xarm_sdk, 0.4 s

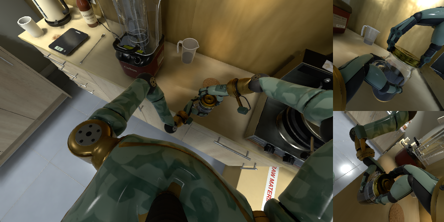R 421 -14 123, 0 0 -100, 0 100 0, 61, tips 13 3 105, 18 77 106, 4 78 106. L 420 -11 57, 52 -81 -28, -84 -55 0, 65, tips 13 -2 105, 18 -79 106, 3 -79 105. Camera 108 27 609, 34 19 -92, 47 -88 0
right.set_servo_cartesian([421.1, -14.2, 122.8, 179.7, -0.1, 180.0])
right.set_gripper_position(648)
right.move_thumb(13.2, 3.1, 105.0)
right.move_index(18.5, 76.7, 106.1)
right.move_middle(4.0, 77.5, 105.6)
left.set_servo_cartesian([420.0, -10.6, 57.4, 179.0, -74.0, -55.9])
left.set_gripper_position(681)
left.move_thumb(13.3, -1.8, 104.6)
left.move_index(17.8, -78.9, 105.5)
left.move_middle(3.3, -79.1, 105.2)

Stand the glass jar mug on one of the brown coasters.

right.set_servo_cartesian([422.0, -12.5, 122.6, 179.8, -0.1, 161.8])
right.set_gripper_position(491)
right.move_thumb(14.8, 46.7, 95.0)
right.move_index(16.9, 48.5, 103.1)
right.move_middle(4.8, 60.3, 103.6)
left.set_servo_cartesian([420.2, -10.2, 57.5, 179.4, -74.0, -56.4])
left.set_gripper_position(524)
left.move_thumb(16.8, -46.1, 94.7)
left.move_index(16.7, -48.5, 102.7)
left.move_middle(3.5, -62.8, 103.3)
